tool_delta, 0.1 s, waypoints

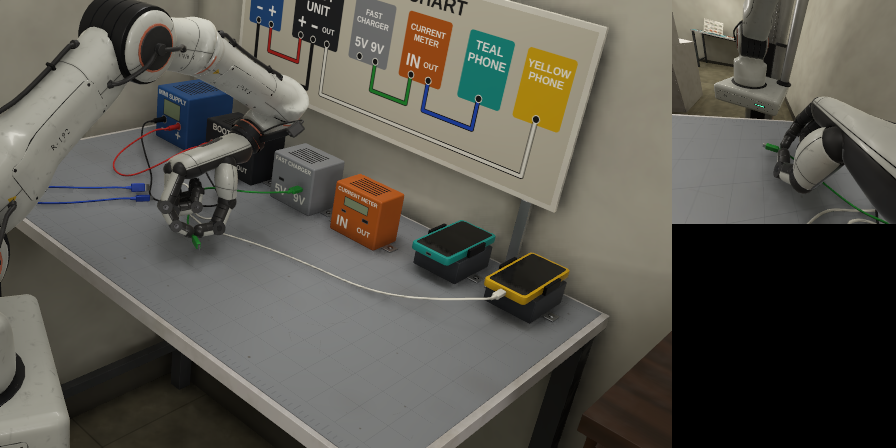R -155 637 1183, -2 89 -45, -90 -21 -37, 0, tips 24 56 154, 26 76 157, 9 63 91, -15 61 81, -31 59 73. Base. Camera 674, 6 44 90, 99 -14 0

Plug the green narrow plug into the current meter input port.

R500500501500499500500t501505498i501496497m500500500r500500500l501501500 B500501500
